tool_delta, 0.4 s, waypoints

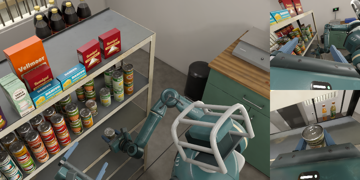R -137 1157 768, -68 31 67, 70 1 71, 52. L -149 793 438, 35 17 92, 81 43 -39, 110. Camera 2143, 0 73 68, 100 0 0

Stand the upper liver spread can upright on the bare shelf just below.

R420502543500500500488 L500500500
